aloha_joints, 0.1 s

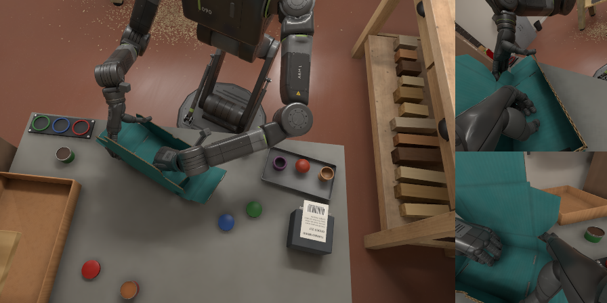R joints 24 17 -17 108 35 -75 49, 507 -84 49, 0 65 -76, 99 -12 -10, 96, tips 17 -36 107, 20 129 107, 4 129 108, -13 125 111, -30 120 89. L joints 69 27 -73 73 97 -65 -54, 521 55 17, 1 0 -100, 0 100 0, 13, tips 17 -33 123, 21 -60 124, 4 -63 125, -12 -65 121, -28 -67 109. Torso joints 282. Base. Camera 776 341 1009, -36 -13 -92, -44 89 4
[1.198, 0.463, -1.266, 1.268, 1.687, -1.134, -0.941, 0.14, 0.017, -0.033, 0.123, 0.021, -0.060, 0.124, 0.004, -0.063, 0.125, -0.012, -0.065, 0.121, -0.028, -0.067, 0.109, 0.421, 0.294, -0.298, 1.878, 0.608, -1.303, 0.850, 1.00, 0.017, -0.036, 0.107, 0.020, 0.129, 0.107, 0.004, 0.129, 0.108, -0.013, 0.125, 0.111, -0.030, 0.120, 0.089, 0.282, 0.000, 0.000, 0.000]

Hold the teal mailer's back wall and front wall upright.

[1.186, 0.462, -1.268, 1.260, 1.687, -1.127, -0.954, 0.19, 0.015, -0.031, 0.124, 0.021, -0.063, 0.125, 0.004, -0.064, 0.125, -0.012, -0.066, 0.121, -0.027, -0.067, 0.109, 0.402, 0.302, -0.275, 1.837, 0.694, -1.200, 0.801, 1.00, 0.013, -0.030, 0.111, 0.022, 0.126, 0.110, 0.004, 0.127, 0.110, -0.013, 0.123, 0.111, -0.029, 0.119, 0.090, 0.281, 0.000, 0.000, 0.000]
